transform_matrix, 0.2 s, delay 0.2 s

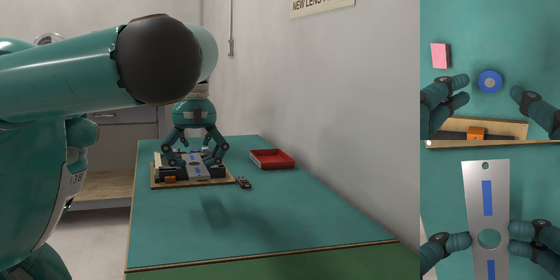R 408 -104 89, -1 0 -100, 100 8 -1, 35, tips 0 -27 130, 12 26 130, -12 25 130. L 433 270 45, -5 0 -100, 100 7 -5, 46, tips 0 32 145, 12 -31 147, -12 -31 147. Base. Camera 372 -767 324, 10 96 -26, 99 -10 0
right matrix: -0.085 0.996 -0.006 0.408 0.996 0.085 -0.002 -0.104 -0.001 -0.006 -1.000 0.089; gripper: 0.035; thumb: 0.000 -0.027 0.130; index: 0.012 0.026 0.130; middle: -0.012 0.025 0.130
left matrix: -0.072 0.996 -0.050 0.433 0.997 0.073 0.002 0.270 0.006 -0.050 -0.999 0.045; gripper: 0.046; thumb: 0.000 0.032 0.145; index: 0.012 -0.031 0.147; middle: -0.012 -0.031 0.147
base: 0.000 0.000 0.000

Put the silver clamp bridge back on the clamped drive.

right matrix: -0.080 0.997 -0.020 0.396 0.997 0.080 -0.002 -0.007 -0.001 -0.020 -1.000 0.089; gripper: 0.020; thumb: 0.000 -0.020 0.127; index: 0.012 0.020 0.129; middle: -0.012 0.020 0.129
left matrix: -0.072 0.996 -0.050 0.433 0.997 0.072 0.001 0.270 0.005 -0.050 -0.999 0.045
